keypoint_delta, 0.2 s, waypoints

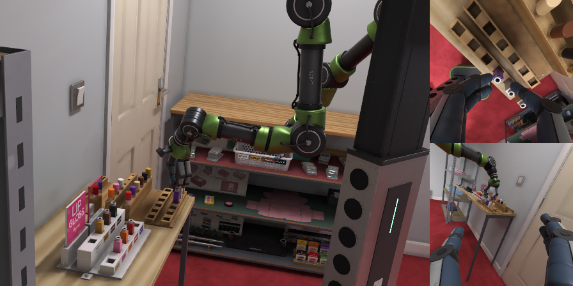R 270 592 1850, -77 -2 -63, -57 -43 70, 126, tips 0 -75 146, 12 74 147, -12 74 147. L -65 618 1459, 0 100 1, -56 -1 83, 30, tips 0 24 145, 12 -23 147, -12 -23 147. Base. Camera 705, 3 31 95, 100 -10 0

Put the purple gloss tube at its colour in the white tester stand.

Ri500500500m500500500 L500503500497501503502501496t500500500i500499500m500500500
